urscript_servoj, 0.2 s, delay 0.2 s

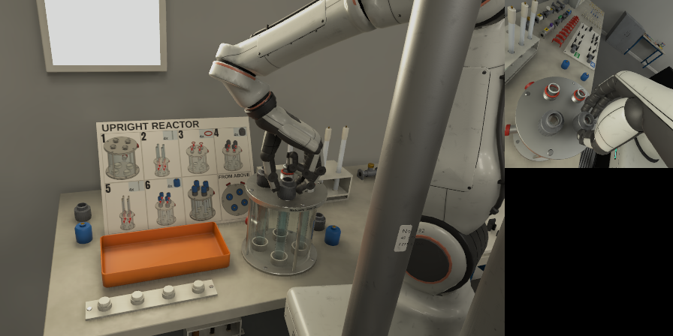R joints -42 0 120 -60 104 107, 395 147 226, 1 0 -100, 3 -100 0, 33, tips 19 40 176, 33 94 177, 8 93 177, -14 58 86, -30 57 78. Torso joints 494. Base. Camera -405 374 642, 89 -16 -42, -15 -99 7
servoj([-0.7353, -0.0020, 2.0942, -1.0510, 1.8168, 1.8609])
rq_move(194)
set_thumb([0.019, 0.040, 0.176])
set_index([0.033, 0.094, 0.177])
set_middle([0.008, 0.093, 0.177])
set_ring([-0.014, 0.058, 0.086])
set_little([-0.030, 0.057, 0.078])
set_torso([0.494])
set_base([0.000, 0.000, 0.0000])

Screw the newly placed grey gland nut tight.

servoj([-0.5276, 0.2038, 1.8522, -0.8467, 2.1349, 2.2474])
rq_move(223)
set_thumb([0.025, 0.070, 0.166])
set_index([0.032, 0.081, 0.174])
set_middle([0.008, 0.080, 0.172])
set_ring([-0.014, 0.059, 0.081])
set_little([-0.030, 0.058, 0.075])
